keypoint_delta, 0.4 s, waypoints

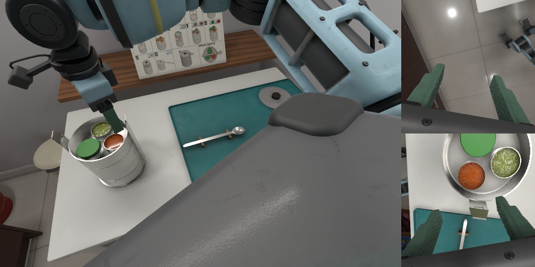R -210 306 271, -2 100 -1, -65 -1 76, 72. L -431 252 -79, 0 100 0, 99 0 -15, 62. Base. Head -39 54. Camera 569, 0 81 59, 100 0 0

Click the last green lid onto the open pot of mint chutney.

R643532545496499495507500504 L500500500 B500500500
